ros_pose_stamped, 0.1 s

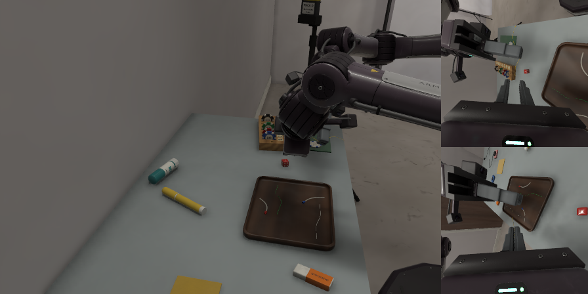R 529 165 113, 0 81 -59, 37 -55 -75, 1. L 594 187 123, 6 -82 -57, -2 57 -82, 20. Camera 591 947 462, 19 -87 -44, -98 -22 0
right_pose: {position: {x: 0.5291, y: 0.1648, z: 0.1133}, orientation: {x: -0.876, y: -0.168, z: -0.083, w: 0.445}}
right_gripper: {position: 0.0010}
left_pose: {position: {x: 0.5938, y: 0.1866, z: 0.1226}, orientation: {x: -0.025, y: 0.885, z: -0.464, w: 0.023}}
left_gripper: {position: 0.0203}

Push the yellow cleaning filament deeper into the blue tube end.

right_pose: {position: {x: 0.5295, y: 0.1642, z: 0.1100}, orientation: {x: -0.889, y: -0.169, z: -0.076, w: 0.418}}
right_gripper: {position: 0.0049}
left_pose: {position: {x: 0.5943, y: 0.1864, z: 0.1180}, orientation: {x: -0.037, y: 0.893, z: -0.449, w: 0.018}}
